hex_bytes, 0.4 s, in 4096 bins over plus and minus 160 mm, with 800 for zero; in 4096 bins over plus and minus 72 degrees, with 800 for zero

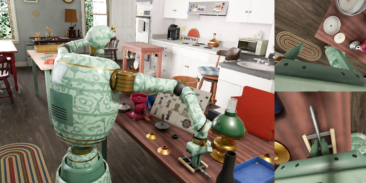R 311 682 939, 0 100 0, -89 0 -45, 10. L -307 409 1863, 0 100 0, 72 0 -69, 110. Base. Camera 709, 1 32 95, 100 -4 0

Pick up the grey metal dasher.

7807FD7F68168009C3FFF800800800800800800000800800800
